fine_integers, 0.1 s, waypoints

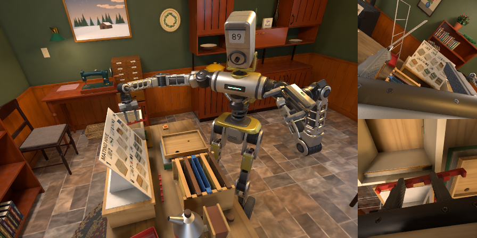R 418 -533 215, 8 18 -98, -81 59 5, 47. L 395 254 488, 83 -56 -7, -49 -78 39, 110. Base. Camera 1110 313 826, -70 -50 -51, -55 83 -5
41819,-53322,21465,-13481,26629,1946,4722,39474,25392,48840,19072,-1843,15691,11000,0,0,0

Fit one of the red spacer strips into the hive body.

45276,-55703,19905,-11698,27479,1739,3723,39485,25408,48829,19072,-1843,15692,11000,-1,1,2
